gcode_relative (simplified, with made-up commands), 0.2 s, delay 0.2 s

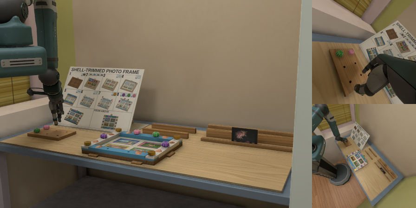R 334 350 889, 2 -2 -100, 61 79 0, 25, tips 15 19 124, 15 74 125, 7 44 74. Base. Camera -268 -1136 1259, 60 78 -19, 79 -61 -1

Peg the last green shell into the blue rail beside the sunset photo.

G91 G1 X-18.7 Y36.8 Z-7.4 A-0.4 B0.4 C3.8 S24.8
